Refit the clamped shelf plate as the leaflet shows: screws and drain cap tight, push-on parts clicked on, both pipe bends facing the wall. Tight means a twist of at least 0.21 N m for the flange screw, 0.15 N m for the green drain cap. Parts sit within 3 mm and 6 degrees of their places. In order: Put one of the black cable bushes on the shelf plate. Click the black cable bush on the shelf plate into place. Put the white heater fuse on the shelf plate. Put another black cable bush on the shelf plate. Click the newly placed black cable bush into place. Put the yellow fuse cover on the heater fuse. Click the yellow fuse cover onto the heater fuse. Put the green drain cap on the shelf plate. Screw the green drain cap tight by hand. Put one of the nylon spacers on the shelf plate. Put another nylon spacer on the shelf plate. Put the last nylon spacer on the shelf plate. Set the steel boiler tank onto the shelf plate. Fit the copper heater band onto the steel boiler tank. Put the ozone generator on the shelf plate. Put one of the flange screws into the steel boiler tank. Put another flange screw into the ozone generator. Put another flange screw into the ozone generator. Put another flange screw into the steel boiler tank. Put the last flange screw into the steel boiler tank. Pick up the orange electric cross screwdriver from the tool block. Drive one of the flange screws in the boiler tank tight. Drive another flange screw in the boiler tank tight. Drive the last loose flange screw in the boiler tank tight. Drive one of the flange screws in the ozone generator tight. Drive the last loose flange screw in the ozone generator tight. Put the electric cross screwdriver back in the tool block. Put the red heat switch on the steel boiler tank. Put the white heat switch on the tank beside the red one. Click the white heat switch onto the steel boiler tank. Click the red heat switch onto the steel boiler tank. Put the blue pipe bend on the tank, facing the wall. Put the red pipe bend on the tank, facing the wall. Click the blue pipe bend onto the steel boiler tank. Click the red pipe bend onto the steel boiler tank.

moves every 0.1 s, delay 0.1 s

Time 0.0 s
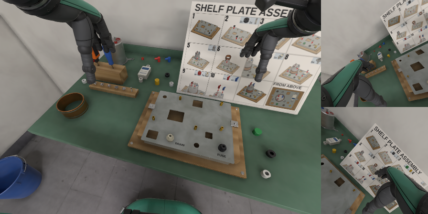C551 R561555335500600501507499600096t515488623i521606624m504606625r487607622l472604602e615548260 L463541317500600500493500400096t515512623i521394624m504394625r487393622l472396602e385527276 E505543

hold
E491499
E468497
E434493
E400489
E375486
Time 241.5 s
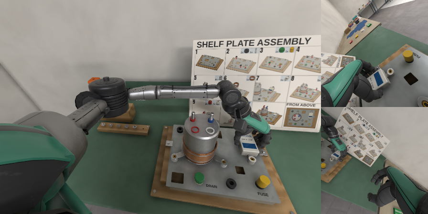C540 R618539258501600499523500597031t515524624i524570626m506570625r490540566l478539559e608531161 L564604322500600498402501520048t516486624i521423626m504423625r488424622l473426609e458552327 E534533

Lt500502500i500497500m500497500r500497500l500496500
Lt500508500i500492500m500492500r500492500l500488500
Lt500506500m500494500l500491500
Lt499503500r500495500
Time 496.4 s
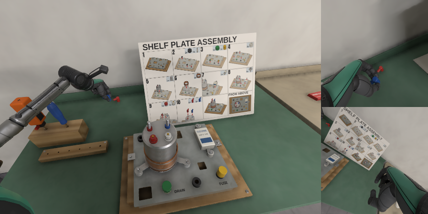C542 R602538295501600501491499600010t518529607i517565608m506544574r490540566l478539559e624543208 L425598382522597506521501402010t515467624i523440625m506441625r490457556l478458551e389566276 E516534

L481482464499518500500e478482467
L490482466500518500500e491504473
L498484467499519499500
L510483469499520499500
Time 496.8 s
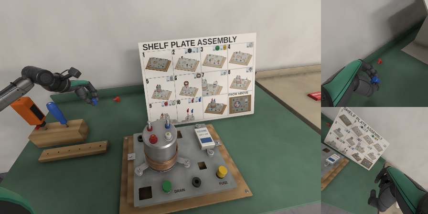C542 R602538295501600501491499600010t518529607i517565608m506544574r490540566l478539559e624543208 L419590366523597500494501400010t515467624i523440625m506441625r490457556l478458551e379558262 E516534

L521483471500520500500
L532483474500520500500
L540483476499520500500
L544483477499519500500
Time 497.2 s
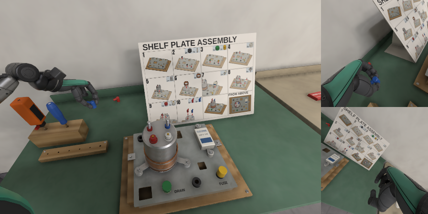C542 R602538295501600501491500600010t518529607i517565608m506544574r490540566l478539559e624543208 L427583353522597493466501406010t515467624i523440625m506441625r490457556l478458551e379561259 E516534

L545483477499519499500
L545483477500520499500e497476513
L545483477500520499500
L539486480500517499500
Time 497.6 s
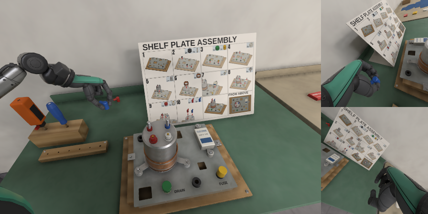C542 R602538295501600501491500600010t518529607i517565608m506544574r490540566l478539559e624543208 L446577343518597487440500420010t515467624i523440625m506441625r490457556l478458551e378554263 E516534

L530489485500513499500
L524491489500510499500e504491513
L522491490499509499500
L529490486499512499500
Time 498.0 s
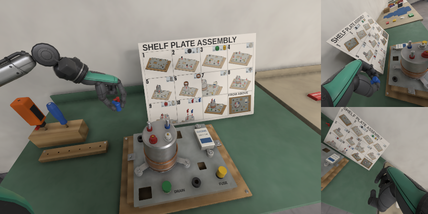C542 R602538295501600501491499600010t518529607i517565608m506544574r490540566l478539559e624543208 L459572336515598483425500433010t515467624i523440625m506441625r490457556l478458551e377543269 E516534

L538486481500516500500
L545483477500518500500
L547482476500519500500
L547483476500519500500
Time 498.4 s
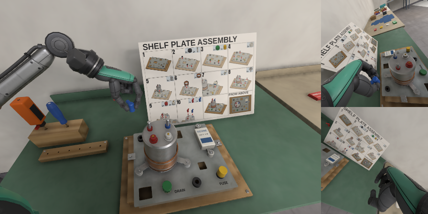C542 R602538294501600501491500600010t518529607i517565608m506544574r490540566l478539559e624543208 L473566329511597480413500451010t515467624i523440625m506441625r490457556l478458551e387556281 E516534

L546484476500520499500
L542485477500519499500e538502530
L537486479500516500500e534497526
L527493485500511500500e525498517
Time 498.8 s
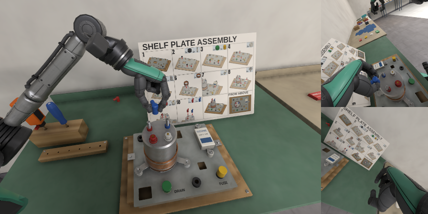C542 R602538294501600501491500600010t518529607i517565608m506544574r490540566l478539559e624543208 L492560319505597477403500477010t515467624i523440625m506441625r490457556l478458551e404560296 E516534

L515503492500506499500
L506507497
hold
hold
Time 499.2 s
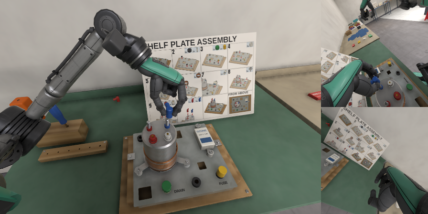C542 R602538294501600501491500600010t518529607i517565608m506544574r490540566l478539559e624543208 L500560315502597477401500488010t515467624i523440625m506441625r490457556l478458551e411560300 E516534

hold
hold
L499500499
L497501499504500501500
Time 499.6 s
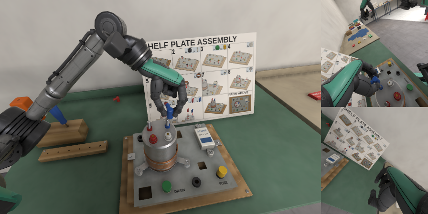C542 R602538294501600501491499600010t518529607i517565608m506544574r490540566l478539559e624543208 L500560315503597477401500488010t515467624i523440625m506441625r490457556l478458551e411561300 E516534

L496501499507500501500
L496502498509500501500
L497503497511499502500
L499504496512499502500
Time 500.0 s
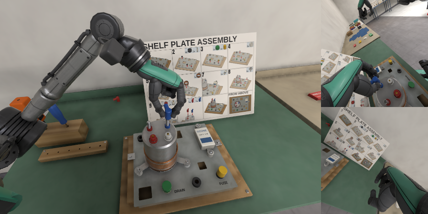C542 R602538294501600501491500600010t518529607i517565608m506544574r490540566l478539559e624543208 L499561315502599485401500488010t515467624i523440625m506441625r490457556l478458551e409560299 E516534

L501504497
L500503499
L500502501
L500501502
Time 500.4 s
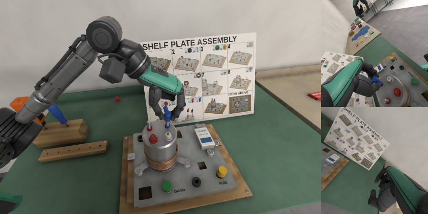C542 R602538294501600501491499600010t518529607i517565608m506544574r490540566l478539559e624543208 L499562314500600496401499487010t515467624i523440625m506441625r490457556l478458551e407560298 E516534

L500501502
L499500502
L499500502499500500500
L499500503497500499500
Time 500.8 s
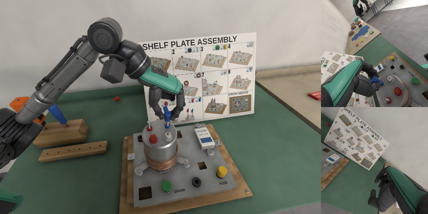C542 R602538294501600501491499600010t518529607i517565608m506544574r490540566l478539559e624543208 L499563315500600496401499487010t515466624i523440625m506441625r490457556l478458551e407560298 E516534

L499500504493500499500
L499501504490500499500
L500502503489500499500
L500502502490500499500
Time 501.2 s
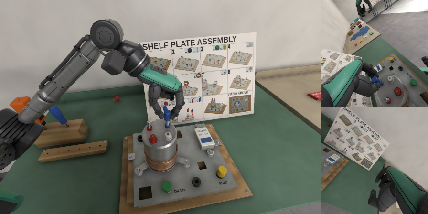C542 R602538294501600501491499600010t518529607i517565608m506544574r490540566l478539559e624543208 L498563316501599487401499487010t515466624i523440625m507441625r490457556l478458551e408561298 E516534

L500503501493500499500
L500505500
L500505499499500500500
L499504499
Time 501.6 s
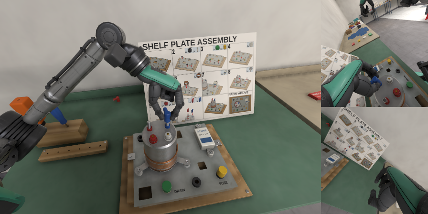C542 R602538294501600501491500600010t518529607i517565608m506544574r490540566l478539559e624543208 L499565316503597476401500487010t515466624i523440625m506441625r490457556l478458551e408562298 E516534

hold
hold
L500500500t500492498i500504499
Lt500496499i500502500m500502499
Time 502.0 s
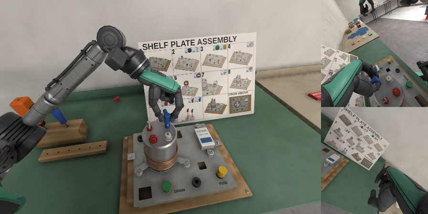C542 R602538294501600501491500600010t518529607i517565608m506544574r490540566l478539559e624543208 L498566315502597476401499487010t515466624i523440625m506441625r490457556l478458551e408563297 E516534

Lt500501500i500499500m500499500
hold
Lt500502500i500498500m500498500
Lt500502500i500498500m500498500
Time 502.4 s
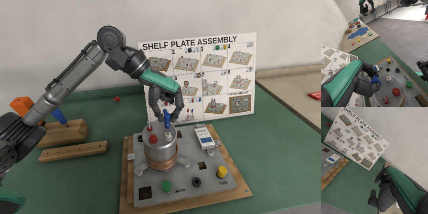C542 R602538294501600501491499600010t518529607i517565608m506544574r490540566l478539559e624543208 L498566316502597476401499487013t515468624i524439625m507440625r490457556l478458551e408563298 E516534

Lt500504500i500496500m500496500
Lt500504500i500496500m500494500r500502504l500502504
Li500496500r500501503l500501503
Lt500502500r500502506l501502506
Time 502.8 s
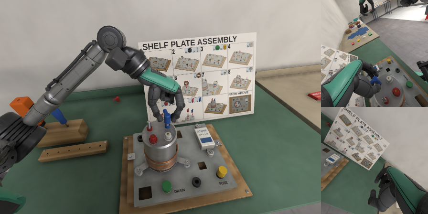C542 R602538294501600501491500600010t518529607i517565608m506544574r490540566l478539559e624543208 L498566316502597476401499487021t515472624i524435625m507436625r490457557l478459552e408563298 E516534

Lr500501504l501501504
L500491500r500500504l500500503
L499480500t500502500i500498500m500498500r500500502l500500502
L494480507500496500500r500500502
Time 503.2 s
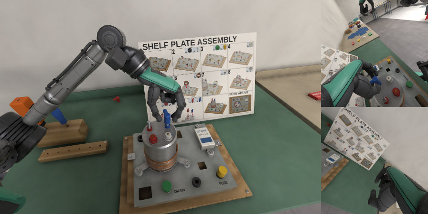C542 R602538294501600501491500600010t518529607i517565608m506544574r490540566l478539559e624543208 L498565316502597476401499487025t515473624i524433625m507433625r490459563l478461557e409562298 E516534

L486490516501489500500r500500502
L478500524502484500500r500500502l501500501
L475507527502482501500r500501501
L474510528502481501500r500501501
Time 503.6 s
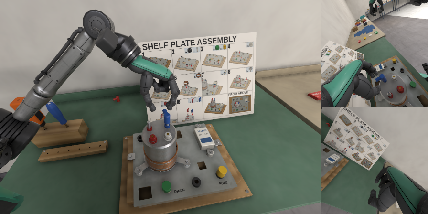C542 R602538294501600501491499600010t518529607i517565608m506544574r490540566l478539559e624543208 L493560321506597478403500474028t515475624i524431625m507431625r490459565l478461559e405559297 E516534

L475511529502481501500
L475511529503481501500
L475511529503481501500
L475510528502481502500
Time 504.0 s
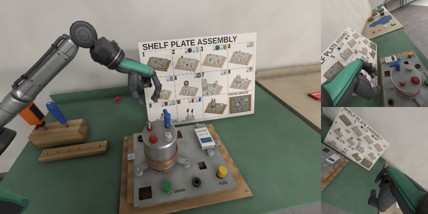C542 R602538294501600501491499600010t518529607i517565608m506544574r490540566l478539559e624543208 L483564334510598483414500448029t515475624i524431625m507431625r490460566l479461559e396558290 E516534

L475510528502481502500
L475511529502481502500
L475511529502481502500
L476510528502481502500
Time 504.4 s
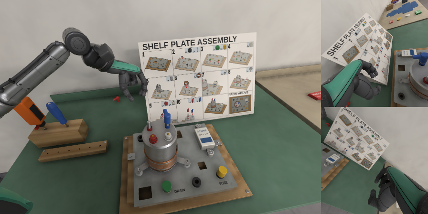C542 R602538294501600501491499600010t518529607i517565608m506544574r490540566l478539559e624543208 L472569346511599489432499427029t515475624i524431625m507431625r490460566l479461559e390555285 E516534

L476511528501481502500
L476511529501481502500
L475511529502481502500
L475510528502481503500
